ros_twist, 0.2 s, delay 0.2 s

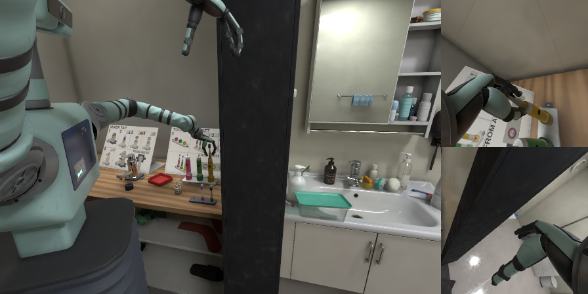R 380 -139 1459, 0 0 -100, 100 0 0, 81, tips 13 -10 103, 18 89 104, 3 90 105. L 505 470 1027, 4 -7 -100, -98 -19 -3, 22, tips 13 -22 104, 20 -56 105, 5 -58 105. Base. Camera 269 -578 1406, 26 92 -30, 96 -28 -3

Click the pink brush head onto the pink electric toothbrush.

right_twist: {linear: {x: 0.000, y: 0.000, z: 0.000}, angular: {x: 0.00, y: 0.00, z: 0.00}}
right_gripper: {position: 0.081}
right_thumb: {thumb_x: 0.000, thumb_y: 0.000, thumb_z: 0.000}
right_index: {index_x: 0.000, index_y: 0.000, index_z: 0.000}
right_middle: {middle_x: 0.000, middle_y: 0.000, middle_z: 0.000}
left_twist: {linear: {x: 0.003, y: -0.002, z: 0.054}, angular: {x: 0.00, y: 0.00, z: 0.00}}
left_gripper: {position: 0.027}
left_thumb: {thumb_x: 0.000, thumb_y: 0.000, thumb_z: 0.000}
left_index: {index_x: 0.000, index_y: 0.000, index_z: 0.000}
left_middle: {middle_x: 0.000, middle_y: 0.000, middle_z: 0.000}
cmd_vel: {linear: {x: 0.000, y: 0.000}, angular: {z: 0.00}}
